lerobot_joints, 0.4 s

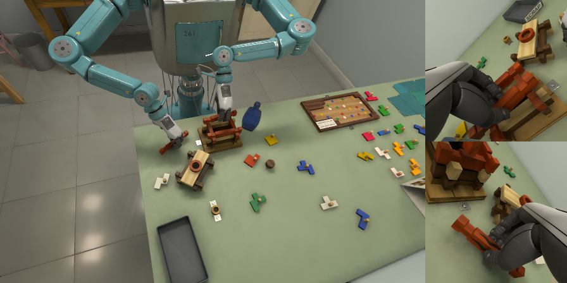R joints 63 54 -78 111 44 -50 36, 498 -187 35, 0 0 -100, 87 50 0, 9, tips 15 34 124, 23 58 125, 6 58 125. L joints 94 16 -100 112 44 -87 102, 473 7 118, 1 0 -100, -100 -2 -1, 9, tips 16 -34 125, 24 -58 125, 6 -57 126. Torso joints 274. Base. Camera 942 -229 761, -48 23 -85, 28 95 10
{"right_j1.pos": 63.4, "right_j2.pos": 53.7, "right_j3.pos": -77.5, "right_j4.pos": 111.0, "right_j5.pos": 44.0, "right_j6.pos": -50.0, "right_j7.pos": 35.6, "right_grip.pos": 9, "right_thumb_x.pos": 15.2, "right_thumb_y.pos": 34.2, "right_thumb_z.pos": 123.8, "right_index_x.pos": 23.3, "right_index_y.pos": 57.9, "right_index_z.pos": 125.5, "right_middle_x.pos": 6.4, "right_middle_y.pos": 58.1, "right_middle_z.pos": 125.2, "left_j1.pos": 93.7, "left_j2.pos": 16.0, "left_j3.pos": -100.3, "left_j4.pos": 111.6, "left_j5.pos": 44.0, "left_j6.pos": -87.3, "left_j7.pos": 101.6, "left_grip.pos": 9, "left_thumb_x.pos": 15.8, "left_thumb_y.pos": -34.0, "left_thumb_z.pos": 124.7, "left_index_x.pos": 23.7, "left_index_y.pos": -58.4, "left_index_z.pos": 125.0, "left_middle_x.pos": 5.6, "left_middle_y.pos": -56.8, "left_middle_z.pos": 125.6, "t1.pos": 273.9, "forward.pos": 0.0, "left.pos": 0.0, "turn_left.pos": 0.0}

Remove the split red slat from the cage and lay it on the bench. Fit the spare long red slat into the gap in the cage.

{"right_j1.pos": 61.6, "right_j2.pos": 53.9, "right_j3.pos": -77.6, "right_j4.pos": 110.4, "right_j5.pos": 42.2, "right_j6.pos": -47.3, "right_j7.pos": 35.7, "right_grip.pos": 0, "right_thumb_x.pos": 17.2, "right_thumb_y.pos": 49.4, "right_thumb_z.pos": 118.5, "right_index_x.pos": 21.9, "right_index_y.pos": 49.9, "right_index_z.pos": 122.7, "right_middle_x.pos": 5.4, "right_middle_y.pos": 51.4, "right_middle_z.pos": 122.3, "left_j1.pos": 93.3, "left_j2.pos": 17.2, "left_j3.pos": -101.1, "left_j4.pos": 112.2, "left_j5.pos": 42.7, "left_j6.pos": -84.5, "left_j7.pos": 99.0, "left_grip.pos": 0, "left_thumb_x.pos": 16.4, "left_thumb_y.pos": -50.3, "left_thumb_z.pos": 119.3, "left_index_x.pos": 22.7, "left_index_y.pos": -52.0, "left_index_z.pos": 122.7, "left_middle_x.pos": 5.7, "left_middle_y.pos": -47.6, "left_middle_z.pos": 121.5, "t1.pos": 273.9, "forward.pos": 0.1, "left.pos": -0.1, "turn_left.pos": 0.0}
